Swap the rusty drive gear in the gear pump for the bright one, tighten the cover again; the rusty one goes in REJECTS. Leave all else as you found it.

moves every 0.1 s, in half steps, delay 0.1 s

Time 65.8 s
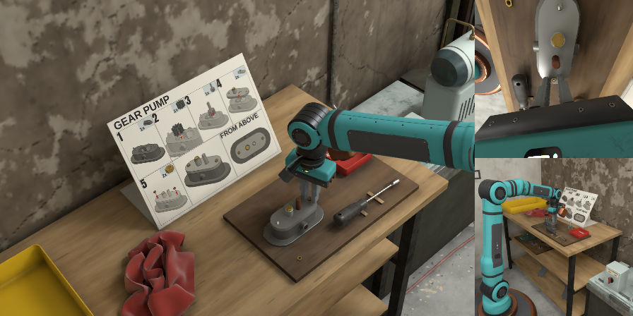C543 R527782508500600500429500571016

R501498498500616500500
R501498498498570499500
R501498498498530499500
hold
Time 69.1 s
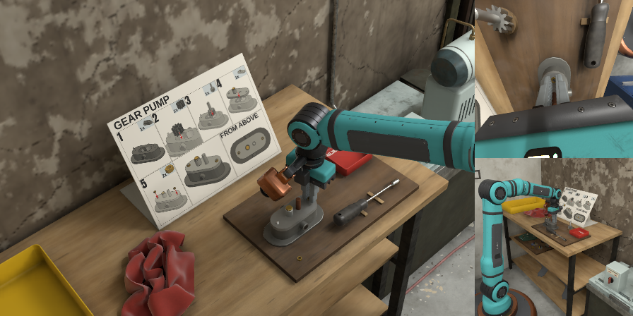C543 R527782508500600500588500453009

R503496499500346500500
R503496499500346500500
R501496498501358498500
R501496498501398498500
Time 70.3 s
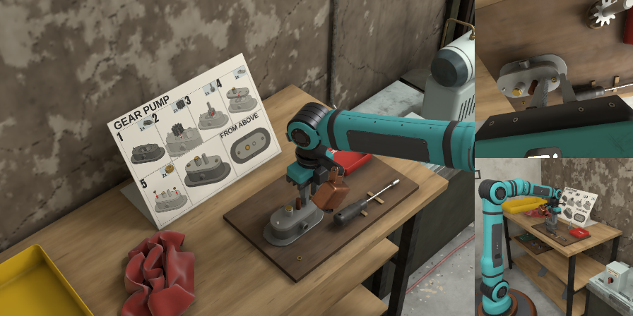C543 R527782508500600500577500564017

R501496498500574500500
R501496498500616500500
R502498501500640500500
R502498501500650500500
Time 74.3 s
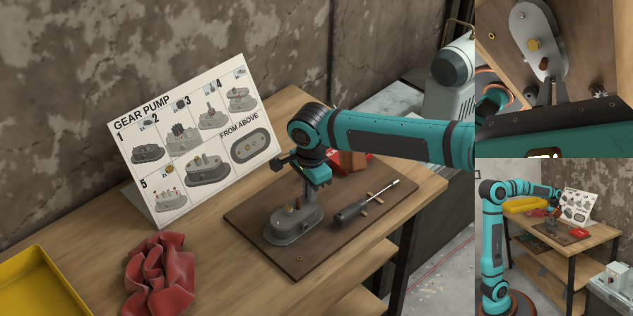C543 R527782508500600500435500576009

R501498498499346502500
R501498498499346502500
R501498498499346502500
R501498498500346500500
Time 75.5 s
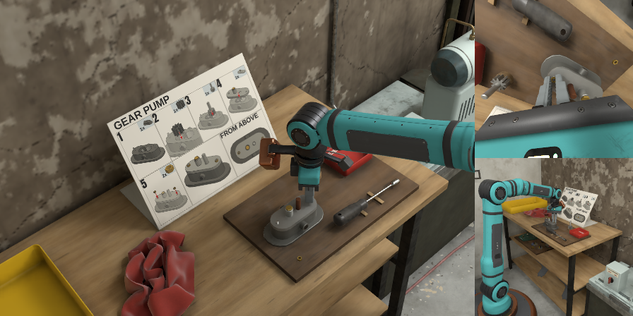C543 R527781508500600501506501400009

R503498499497346501500
R503498499498346499500
R503498499500346500500
R503498499500346500500
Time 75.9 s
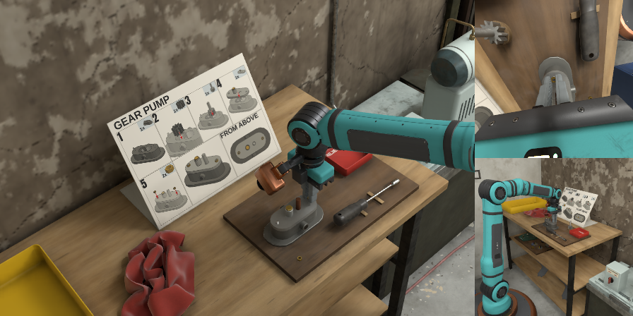C543 R527781508500600500578500437009

R503498499500346500500
R503496499500346500500
R501496498501346498500
R501494498501348498500
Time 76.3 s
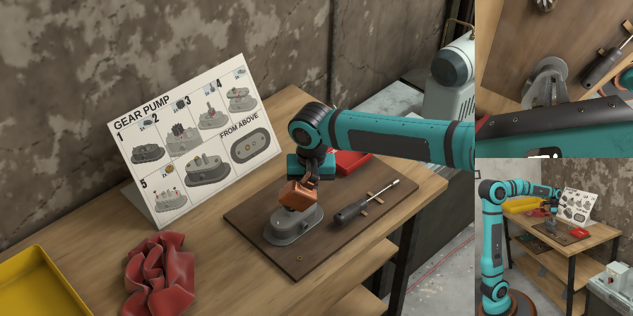C543 R527781508499600500599501515009

R501494498501380498500
R501496498500426500500
hold
R502498501500490500500
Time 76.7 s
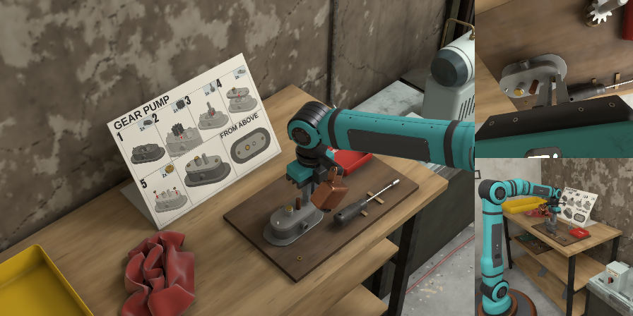C543 R527781508500600500578500563009

hold
hold
hold
R508482506500506500500
R518468514500514500500
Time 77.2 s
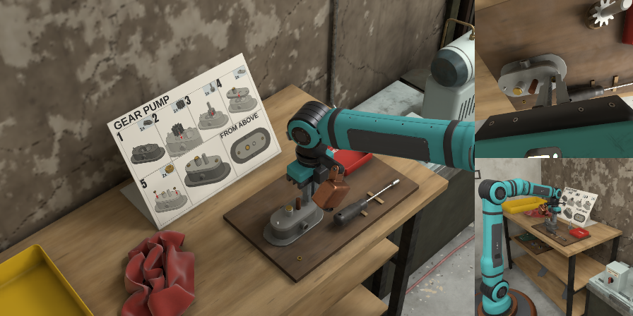C543 R527781508500600500577500563009

R544468540500538500500
R568486561500562500500
R572528567500588500500
R562566559500602500500
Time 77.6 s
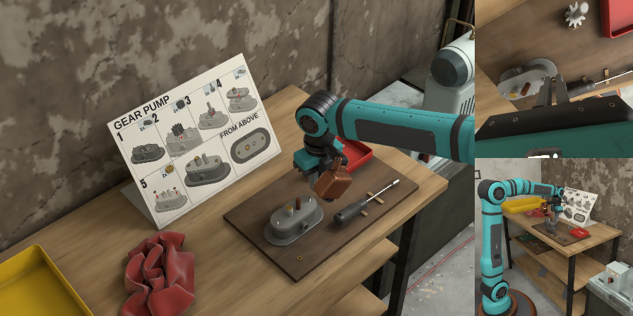C543 R535778516500600500591500540009

R539586536501594498500
R521584517501578498500
R509566504500550500500
R505546498502528501500
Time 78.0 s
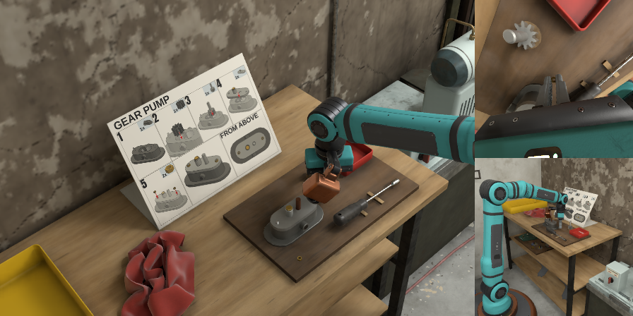C543 R540791520501600499600499496009

R503526499
hold
hold
hold
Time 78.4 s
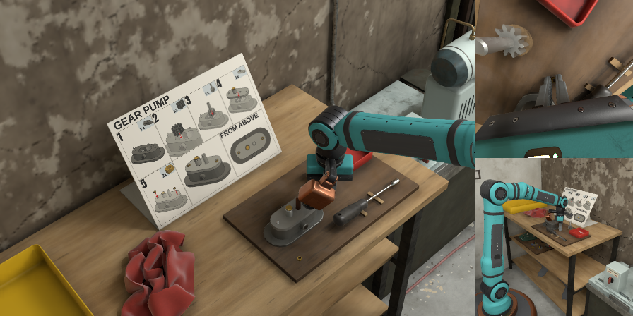C543 R540795520500600500600500490009

R501500498500500500514
R501500498500500500511
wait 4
R501492498
R501474498
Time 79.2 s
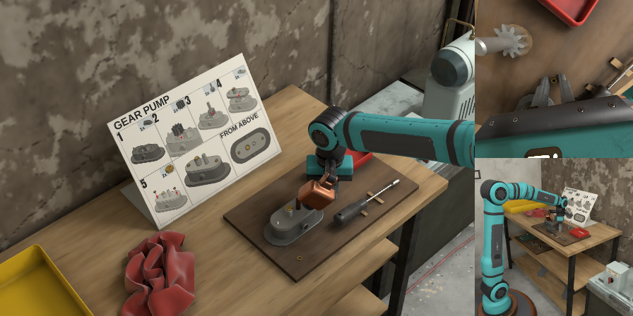C543 R540795520500600500600500491020

R501450498
R501418498
R496394494500504500500
R480384481500522500500
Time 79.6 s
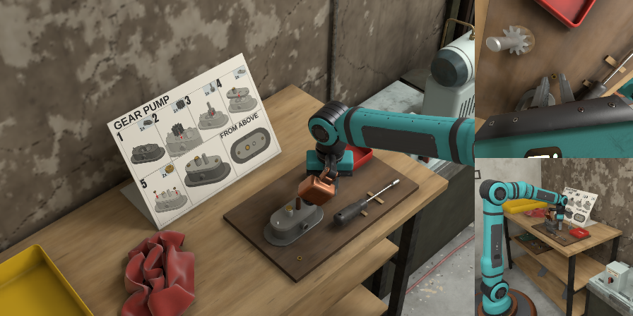C543 R540787520500600500600500491020

R458392461500542500540
R433424437500566500540
R414458420500582500540
R408484414500590500529
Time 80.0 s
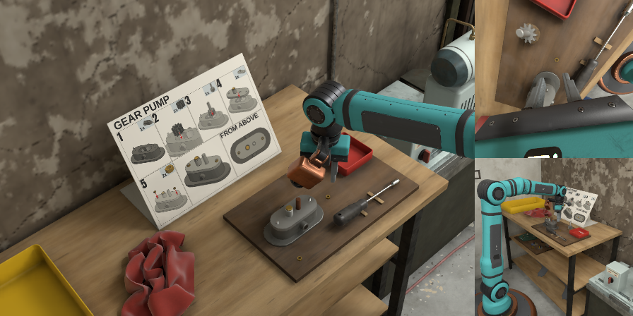C543 R533772514500600500595500468056

R411498417500586500500
R427500430499572502500
R447502445499554502500
R468500467499534502500
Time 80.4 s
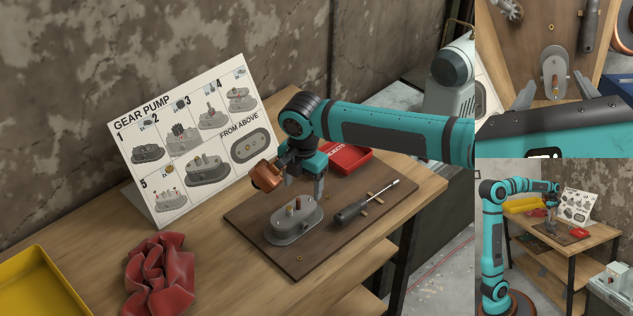C543 R520771502501600500572500430074

R484500482
hold
hold
hold
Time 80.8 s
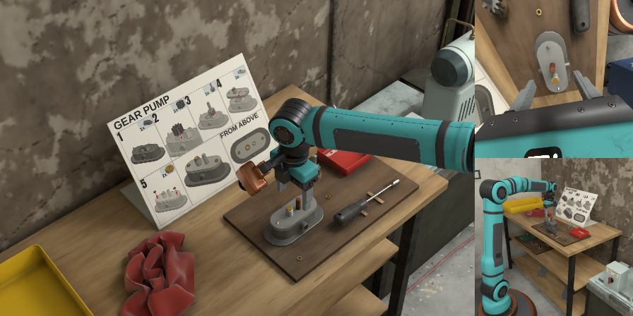C543 R517772499500600500564500423074

hold
R503518499
R503540499
R503558499
R503562499
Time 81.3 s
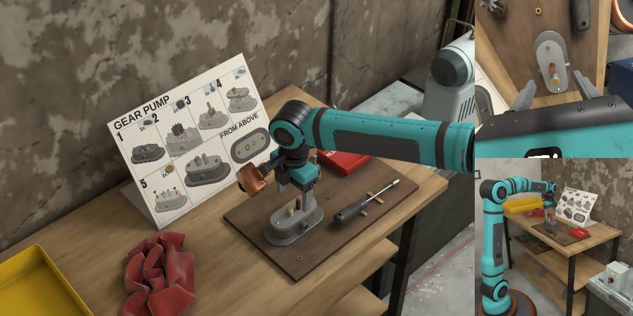C543 R517775499500600500564500423074

R503554499
R503540499
R503524499
hold
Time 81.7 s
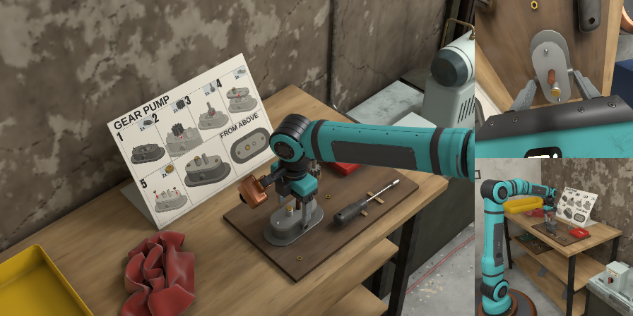C543 R517784499500600500564500423074

hold
hold
hold
R501498498500500500466
hold
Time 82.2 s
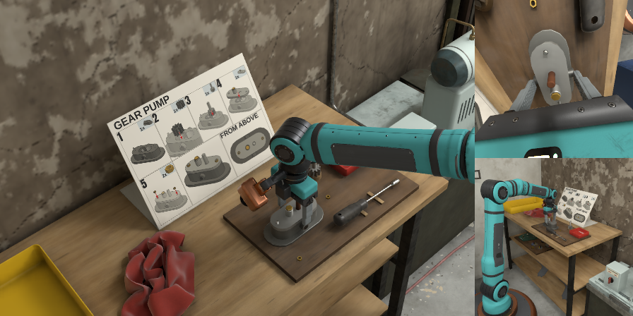C543 R517785499500600500564500423074

hold
hold
R502490501
R502474501
R502454501
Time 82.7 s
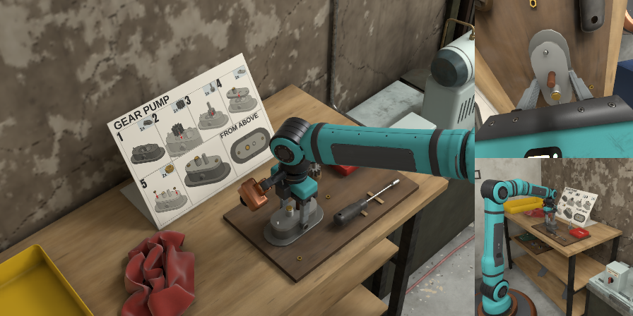C543 R517784499500600500564500423058

R503438499
R501430498
R501436498
R500448500
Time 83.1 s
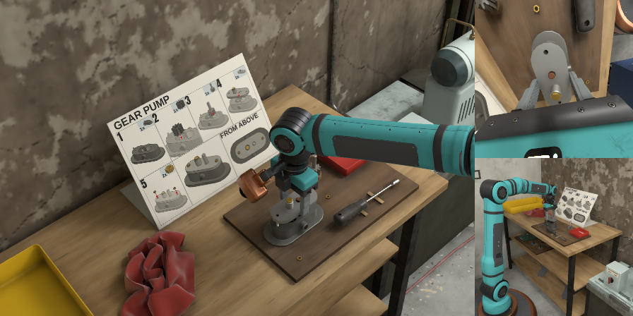C543 R517775499500600500564500423058

hold
hold
hold
hold
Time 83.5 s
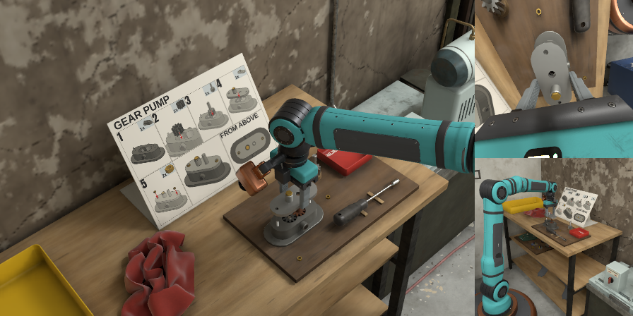C543 R517772499500600500564500423058

R486494518
R468492539
R443492569
R426498588
R424520592
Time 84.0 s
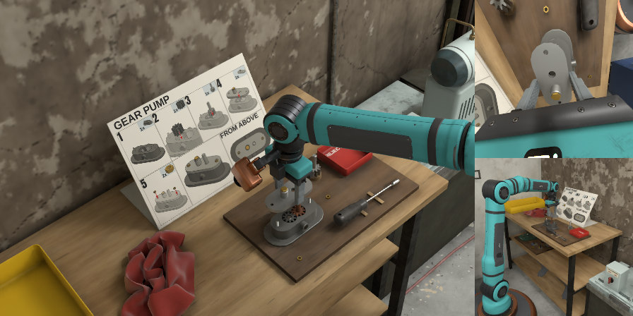C543 R512771506500600500564500423058

R433550582
R456582553
R478600527
R494596508
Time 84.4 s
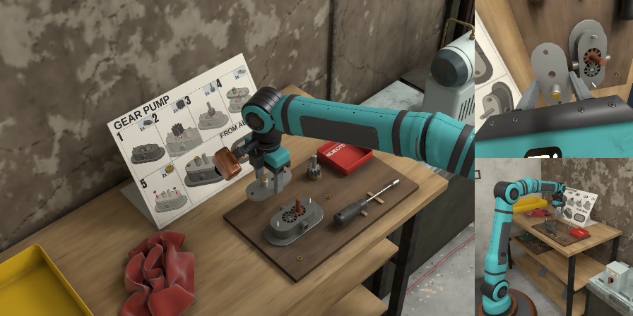C543 R501780518501600499564499423058

R502580501
R503554499
R503534499
R501516498
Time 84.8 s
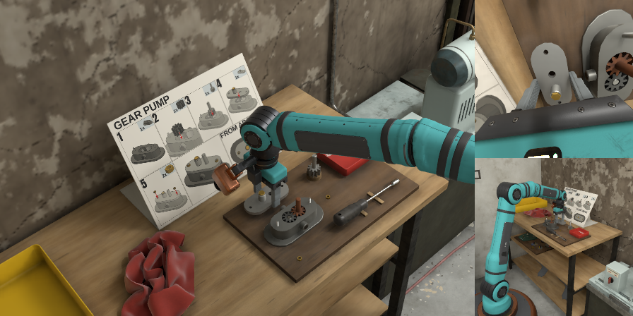C543 R501793519500600500564500423058

R501506498
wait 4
R501494498
hold
hold
hold
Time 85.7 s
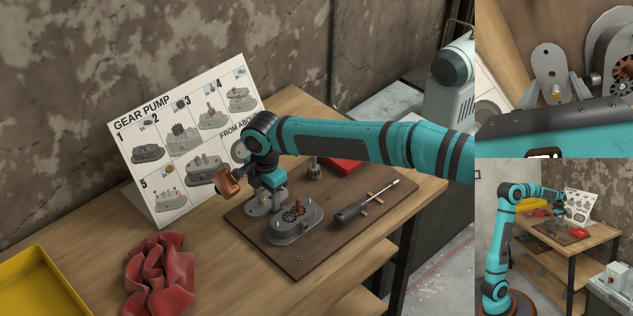C543 R501795519500600500564500423058

R503498499500500500514
R503498499500500500512
hold
hold
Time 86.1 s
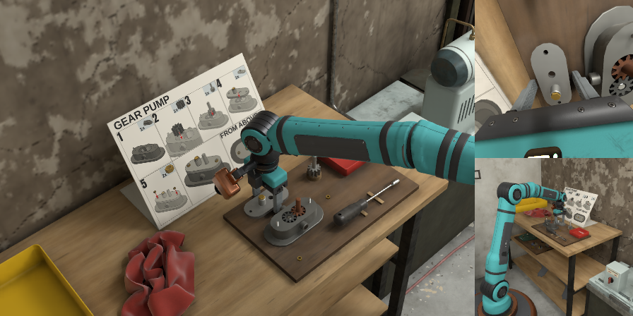C543 R501794519500600500564500423070

R500492500
R502474501
R503450499
R503420499
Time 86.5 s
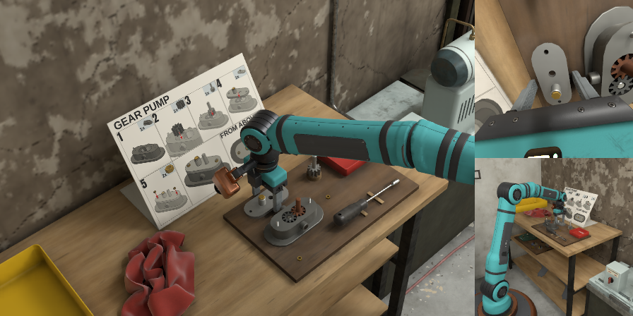C543 R501792519500600500564500423070

R507398494503500499500
R516384487508500492500
R535392474517500481462
R561422454527500466500
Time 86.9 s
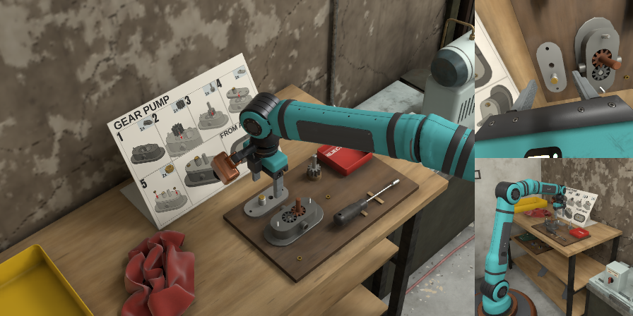C543 R503776517503600503564500423060

R578456438537500455500
R586480430543500451500
R582490435539500454500
R568494446534500460500
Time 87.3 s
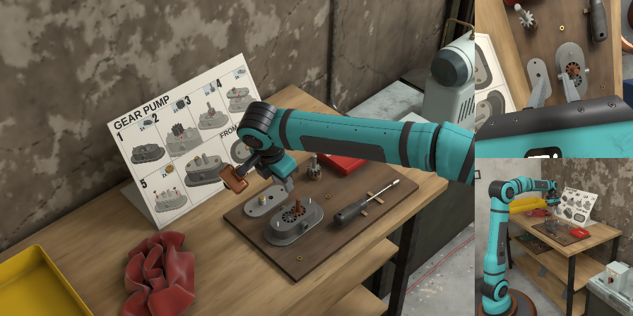C543 R515771508527594522564500423032

R551496461525500471500
R529498478514500482500
R515498489
hold
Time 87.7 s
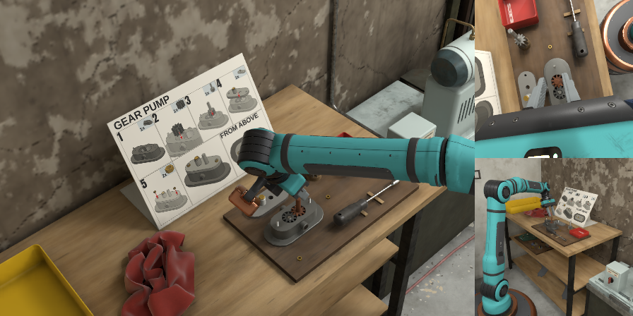C543 R521770503538587532564500423032

hold
hold
R503514499
R503530499
R503544499
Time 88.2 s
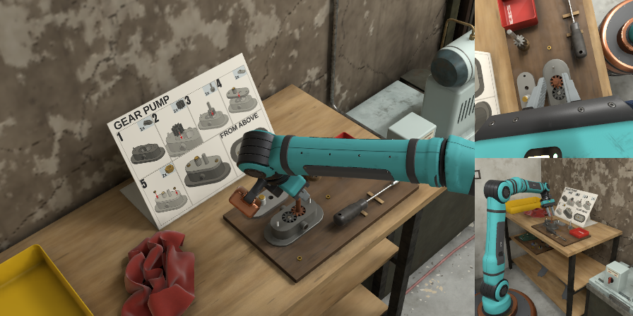C543 R521771503538587532564500423032

R500546500
R503540499
R503532499
R503520499
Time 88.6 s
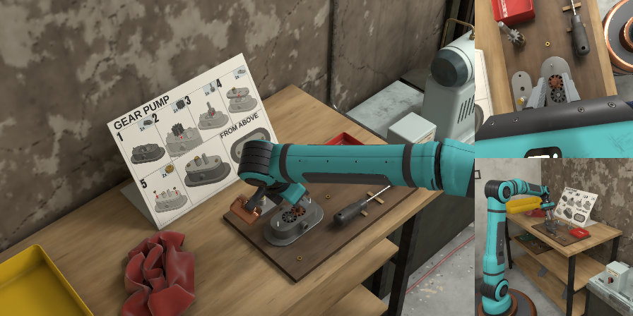C543 R521779503539587532564500423032

hold
hold
hold
hold
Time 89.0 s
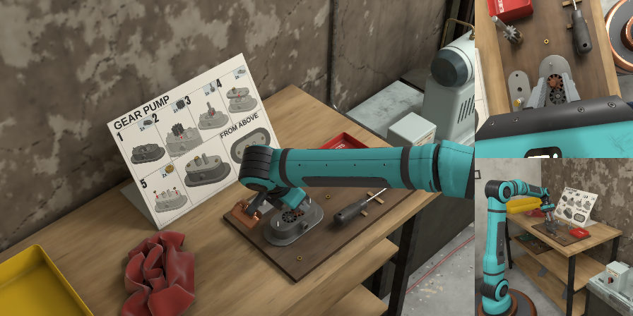C543 R521781503539587532564500423032

R502496501500500500468
hold
hold
hold
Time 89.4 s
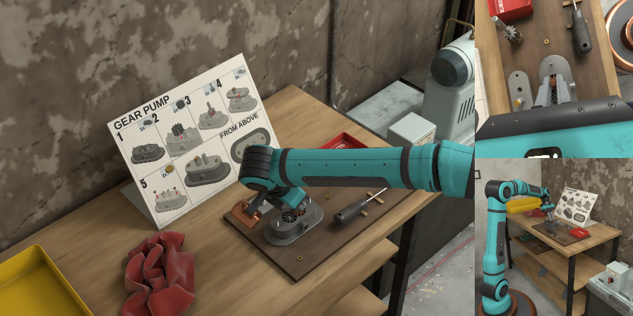C543 R521781503539587532564500423011

R501486498
R501466498
R501442498
R503424499
R505404504499504502500
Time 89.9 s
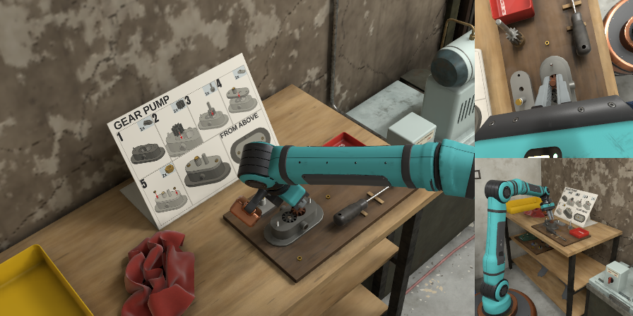C543 R521776503539587532564500423011

R511386509495510507500
R526396526490528518500
R544432549482550533500
R560476573475572548500
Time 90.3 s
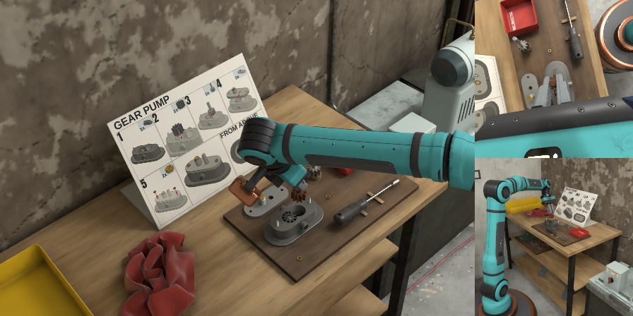C543 R523760504536589526558500419011

R567506587474584561500
R570516597480590568500
R570518601489592573500
R570520606497592575500
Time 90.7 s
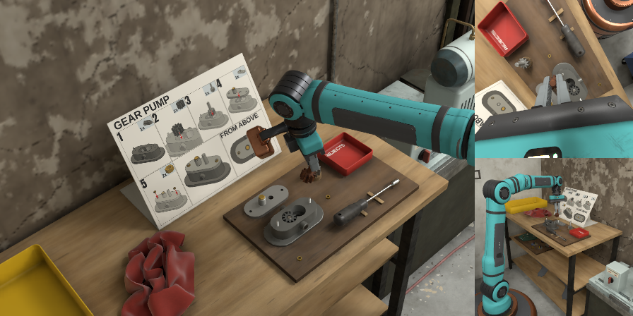C543 R532761518512599503517501401011

R571518610506592574500
R570518612515592572500
R571516615524590567500
R571514610531586561500
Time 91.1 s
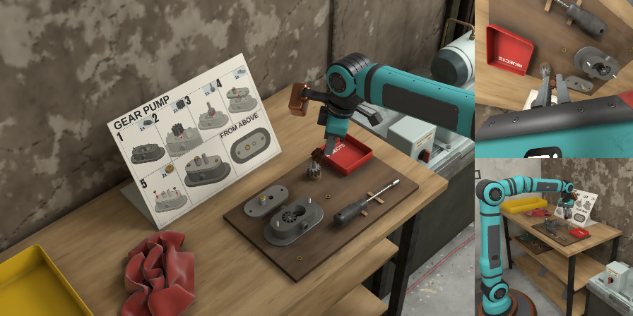C543 R543764535475596508467499405011

R569510605537580552500
R560508588534568543500
R550506571530554532500
R534502547524538521500
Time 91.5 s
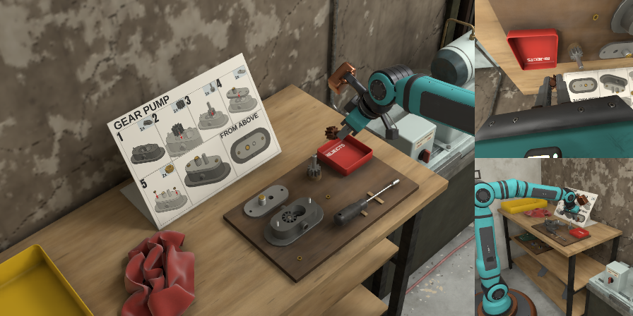C543 R553766551459583538431499427011

R520500526
hold
R502496501504502502500
hold
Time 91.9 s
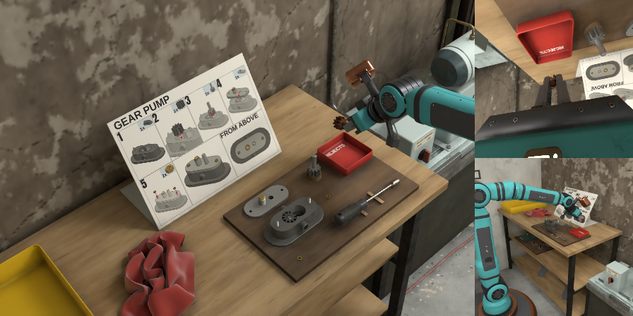C543 R557767556460577549423500437011

hold
hold
R499522497
R499546497
R499578497
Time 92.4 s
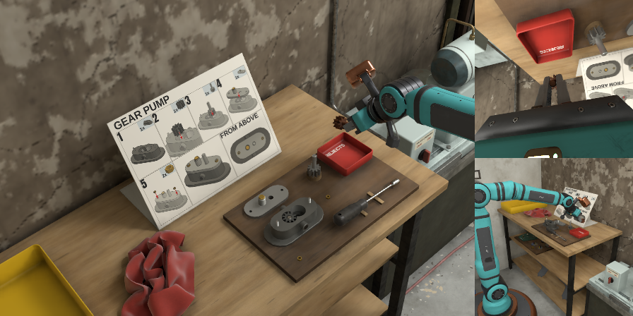C543 R557768556459577550423500437011

R501594498500502500500
R502588496
R502574496
R502552496
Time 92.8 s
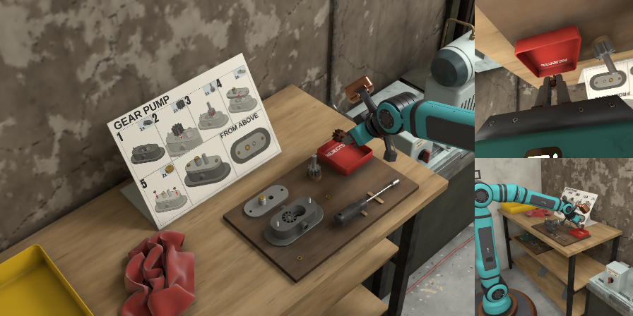C543 R556782556460577550422500437011

R501534498
hold
R501506498
hold
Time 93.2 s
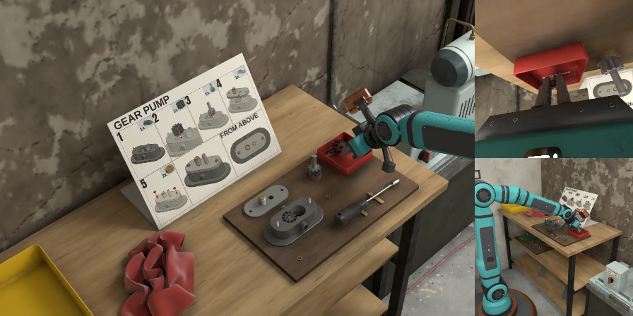C543 R556788556460577550422500437011

hold
R501498498500500500521
hold
hold
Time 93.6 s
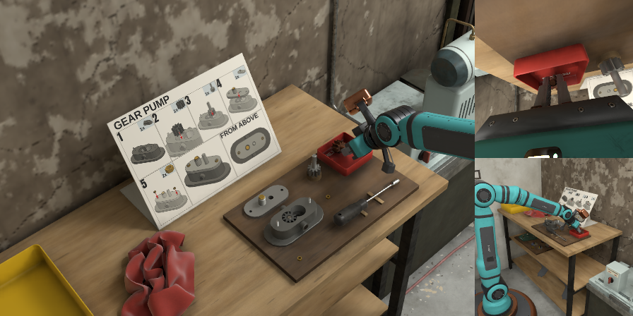C543 R556788556460577550422500437032

hold
R501494498
R501478498
R501454498
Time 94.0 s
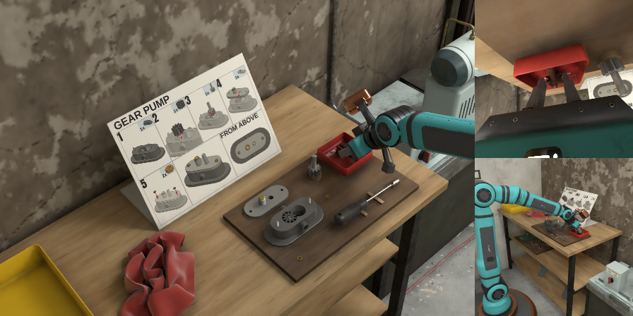C543 R556788556460577550422500437032

R498424495
R490404492495500496500
R470408479481500483500
R446424464463500469503
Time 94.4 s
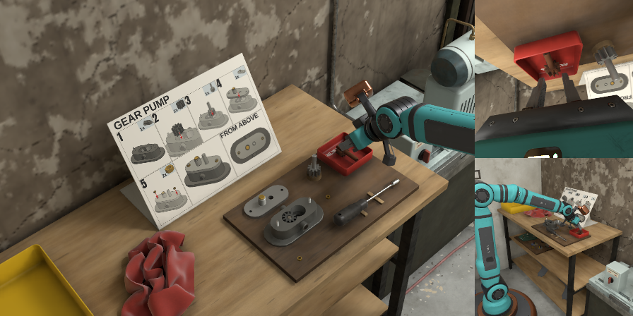C543 R556777555460578549422500437032

R425456451449500457500
R414480442442500452500
R416496441442500452500
R422502443445500455500
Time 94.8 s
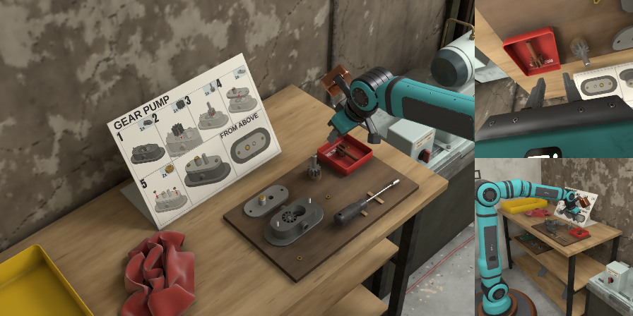C543 R545770549478594527422500437035

R438502452455500463500
R451502462464500472500
R471500477477500482500
hold
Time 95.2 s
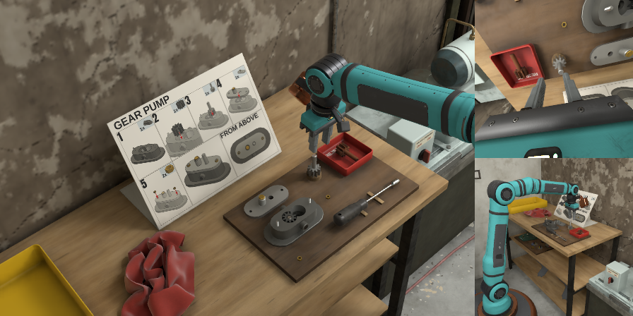C543 R535771542497600504422500437035

hold
hold
hold
hold
hold
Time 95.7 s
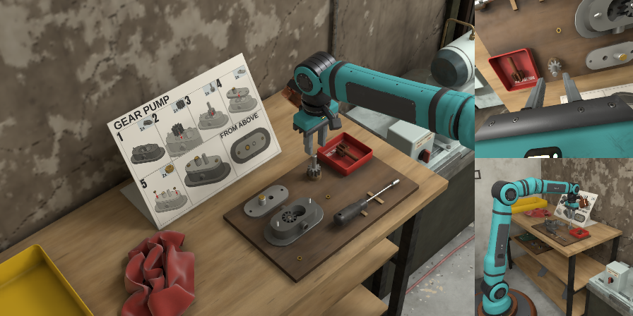C543 R533771541500600500422500437035

R500518496
R500538496
R500556496
R501558498
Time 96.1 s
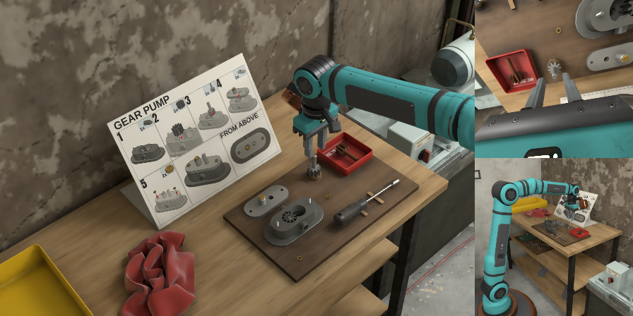C543 R533775541500600500422500437035

R501550498
R501538498
R501524498
hold
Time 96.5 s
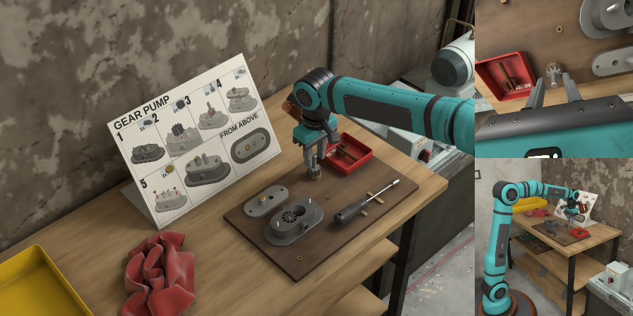C543 R533783541500600500422500437035

hold
hold
hold
R501498498500500500465
hold
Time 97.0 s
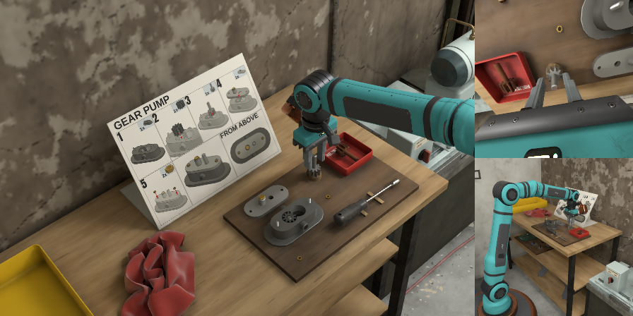C543 R533783541500600500422500437034

hold
hold
R501488498
R501474498
